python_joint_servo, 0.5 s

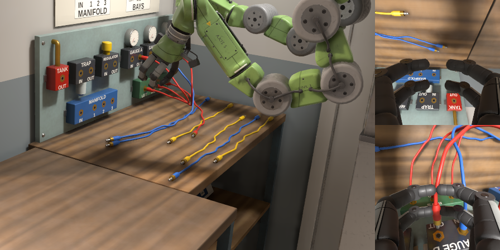R joints 6 44 48 16 68 -142 -37, 662 -208 180, -1 21 -98, 0 98 21, 0, tips 18 -9 130, 18 6 131, -18 9 129, -18 -14 129. L joints 12 -30 87 81 66 -149 -38, 492 260 209, 42 0 -91, 0 100 0, 23, tips 19 19 131, 18 -19 131, -18 -20 131, -18 20 131. Torso joints 706. Base. Camera -218 1524 589, 40 -86 -32, -89 -45 9
right.servo_j([0.106, 0.775, 0.837, 0.281, 1.181, -2.472, -0.643])
right.gripper.move(0.000)
right.move_thumb(0.018, -0.009, 0.130)
right.move_index(0.018, 0.006, 0.131)
right.move_middle(-0.018, 0.009, 0.129)
right.move_ring(-0.018, -0.014, 0.129)
left.servo_j([0.207, -0.519, 1.516, 1.410, 1.159, -2.595, -0.659])
left.gripper.move(0.023)
left.move_thumb(0.019, 0.019, 0.131)
left.move_index(0.018, -0.019, 0.131)
left.move_middle(-0.018, -0.020, 0.131)
left.move_ring(-0.018, 0.020, 0.131)
torso.move(0.706)
base.move(0.000, 0.000, 0.000)

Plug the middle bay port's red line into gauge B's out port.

right.servo_j([0.102, 0.872, 0.709, 0.288, 1.136, -2.405, -0.664])
right.move_thumb(0.018, 0.010, 0.116)
right.move_index(0.018, -0.023, 0.105)
right.move_middle(-0.018, -0.018, 0.108)
right.move_ring(-0.018, 0.015, 0.109)
left.move_thumb(0.018, 0.020, 0.131)
left.move_index(0.018, -0.020, 0.131)
